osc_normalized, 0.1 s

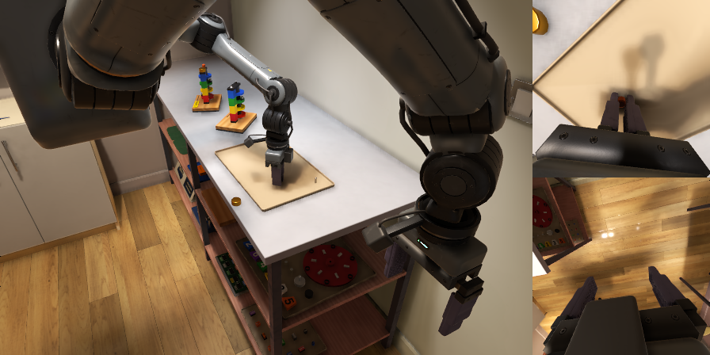R 346 -524 259, 0 0 -100, 0 -100 0, 94. L 451 123 19, 0 0 -100, 70 72 0, 14. Base. Camera 23 -733 686, 34 75 -57, 90 -43 -3

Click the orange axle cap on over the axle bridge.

[0.000, 0.000, 0.000, 0.000, 0.000, 0.000, -1.00, 0.001, 0.019, 0.055, 0.000, 0.000, 0.000, 1.00, 0.000, 0.000, 0.000]
